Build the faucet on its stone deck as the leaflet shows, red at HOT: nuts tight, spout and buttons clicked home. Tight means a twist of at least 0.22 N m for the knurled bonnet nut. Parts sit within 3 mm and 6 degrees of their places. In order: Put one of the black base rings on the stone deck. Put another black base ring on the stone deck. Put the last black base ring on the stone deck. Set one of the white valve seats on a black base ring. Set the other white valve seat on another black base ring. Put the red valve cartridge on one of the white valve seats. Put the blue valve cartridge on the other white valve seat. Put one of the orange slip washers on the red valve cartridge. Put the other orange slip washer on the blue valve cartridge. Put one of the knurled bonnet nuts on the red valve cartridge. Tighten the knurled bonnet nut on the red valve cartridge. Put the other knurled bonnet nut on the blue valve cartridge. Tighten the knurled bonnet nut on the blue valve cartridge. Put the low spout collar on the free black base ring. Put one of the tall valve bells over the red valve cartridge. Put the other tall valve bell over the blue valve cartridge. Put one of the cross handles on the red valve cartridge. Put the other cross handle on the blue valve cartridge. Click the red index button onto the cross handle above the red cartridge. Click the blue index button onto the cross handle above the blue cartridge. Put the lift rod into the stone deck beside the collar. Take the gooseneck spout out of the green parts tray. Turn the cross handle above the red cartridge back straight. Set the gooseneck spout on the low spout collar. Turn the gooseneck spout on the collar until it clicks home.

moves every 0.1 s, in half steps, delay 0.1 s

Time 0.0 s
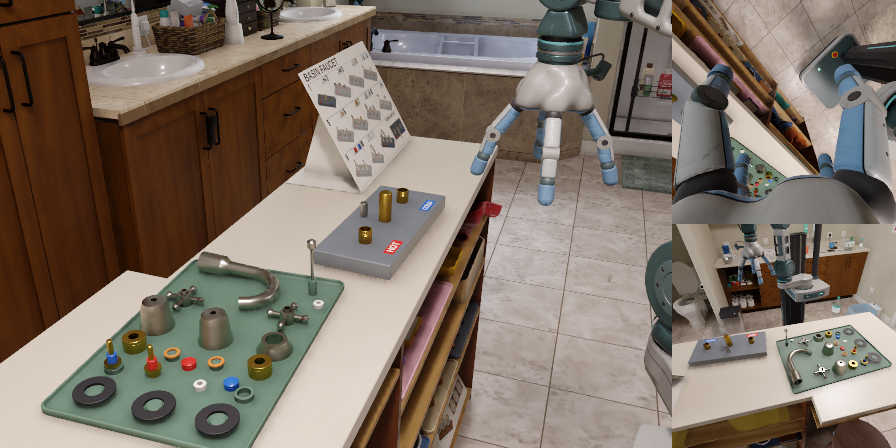C526 R574587480500600500477500403160t500407658i593500658m500593658r407500658e606531419

hold
R500496500
R500486500e500486500
R500478500e500476500
R500482500e502480501
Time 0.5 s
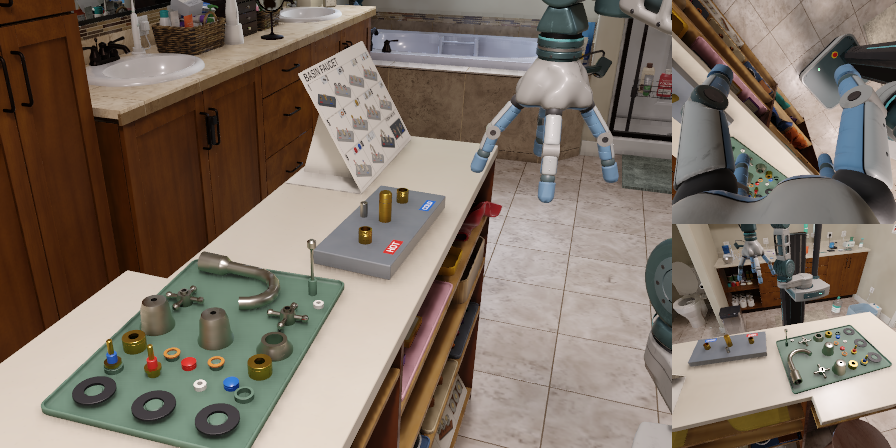C526 R574585480500600500477500403160t500407658i593500658m500593658r407500658e606530419

hold
hold
hold
B500500498
B501500491
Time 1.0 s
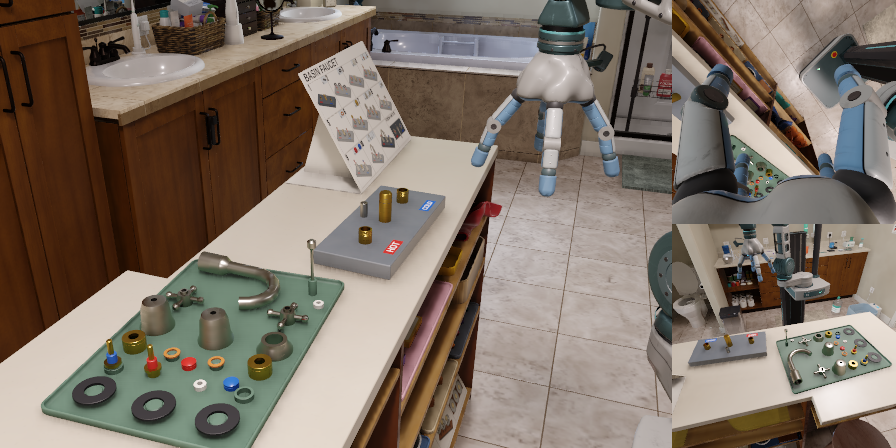C526 R574583480500600500477500403160t500407658i593500658m500593658r407500658e606527419

B502500480
B502500469
R502500501 B503500460
B504500452
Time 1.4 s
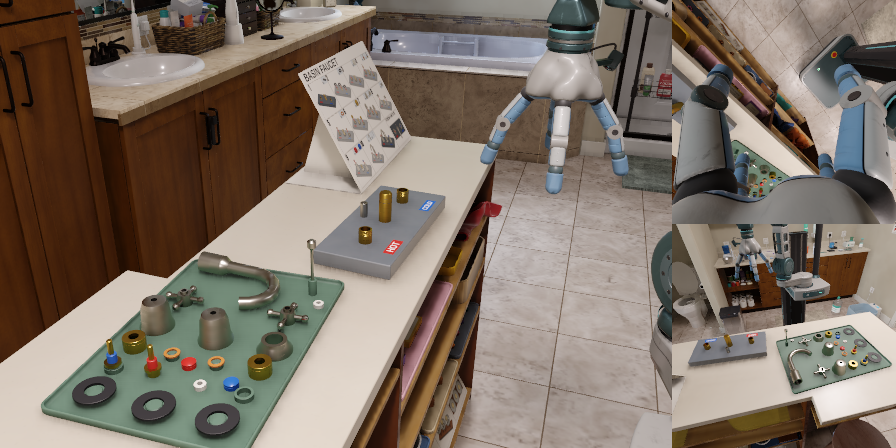C526 R579583483500600500472500404160t500407658i593500658m500593658r407500658e608527420

B504500445
B505500438
R503500499 B506500432
B506500428
